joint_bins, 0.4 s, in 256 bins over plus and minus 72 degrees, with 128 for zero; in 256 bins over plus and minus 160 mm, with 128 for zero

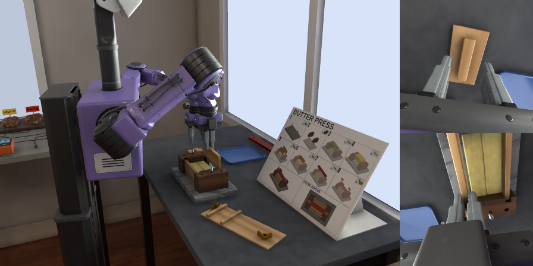R joints 128 4 64 105 105 75 -42, 370 61 134, 0 0 -100, -97 -23 0, 9. L joints 148 83 25 135 -60 -98 1, 360 307 70, -1 0 -100, 97 23 -1, 46. Torso joints 728. Base. Camera 163 -1246 651, 13 93 -33, 99 -14 -3

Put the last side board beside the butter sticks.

126 127 127 128 127 125 130 0 128 128 128 128 128 128 128 126 128 128 128 128
